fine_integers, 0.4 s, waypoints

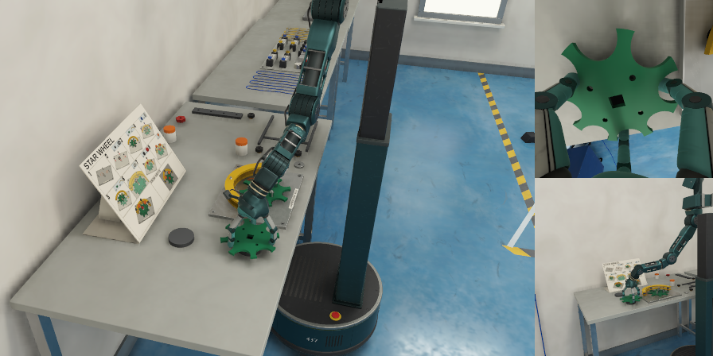R 192 515 43, 0 0 -100, -71 -70 0, 115, tips 0 -76 152, 52 30 154, -53 30 153. Base. Camera -112 1664 1053, 19 -81 -56, -97 -24 2
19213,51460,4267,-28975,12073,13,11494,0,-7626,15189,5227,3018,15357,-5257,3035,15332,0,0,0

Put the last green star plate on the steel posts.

18837,45948,8242,-29045,12241,-166,9987,0,-2904,15003,1326,-33,14256,-1354,33,14333,0,0,-1
